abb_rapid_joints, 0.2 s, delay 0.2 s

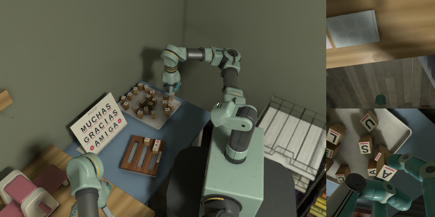R joints 99 89 -85 115 -129 127 -3, 337 -486 111, 0 0 -100, -97 26 0, 28, tips 0 27 106, 17 8 147, -18 9 148. L joints 126 46 -100 111 -102 120 -67, 411 225 249, 0 0 -100, 0 -100 0, 142, tips 0 82 147, 71 -41 147, -71 -41 147. Torso joints 255. Base. Camera 119 580 1161, 16 -66 -73, -97 -23 0
T_ROB_R: MoveAbsJ [98.5,88.7,-85.2,115.0,-129.3,127.1,-3.2], vmax, fine, tool0;
T_ROB_R: g_MoveTo 28.2;
T_ROB_R: Set_thumb [0.0,27.0,105.9];
T_ROB_R: Set_index [17.3,8.3,146.6];
T_ROB_R: Set_middle [-17.9,9.4,147.6];
T_ROB_L: MoveAbsJ [126.2,46.4,-99.7,110.6,-102.0,120.0,-67.0], vmax, fine, tool0;
T_ROB_L: g_MoveTo 142.1;
T_ROB_L: Set_thumb [0.0,82.0,146.6];
T_ROB_L: Set_index [71.1,-41.0,146.5];
T_ROB_L: Set_middle [-71.1,-41.0,146.5];
Set_torso [255.0];
Set_base [0.0,0.0,0.0];

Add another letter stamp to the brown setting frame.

T_ROB_R: MoveAbsJ [98.4,74.2,-85.1,126.1,-123.2,122.8,59.4], vmax, fine, tool0;
T_ROB_R: g_MoveTo 13.7;
T_ROB_R: Set_thumb [0.0,27.0,105.5];
T_ROB_R: Set_index [6.9,6.9,142.4];
T_ROB_R: Set_middle [-7.0,7.6,143.7];
T_ROB_L: MoveAbsJ [126.1,46.4,-99.7,110.7,-102.0,119.9,-66.8], vmax, fine, tool0;
Set_base [0.0,0.1,0.0];
